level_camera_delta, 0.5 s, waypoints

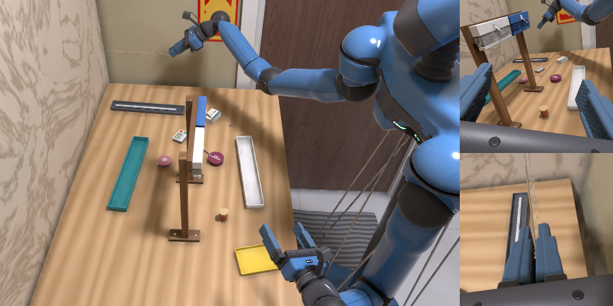R -174 907 1480, -80 60 -4, -8 -3 100, 8. L 169 847 608, -37 -2 93, 85 39 35, 94. Camera 1138, 4 70 71, 100 -5 0

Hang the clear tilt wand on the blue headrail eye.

R583430365535494554498 L475495497536498485446
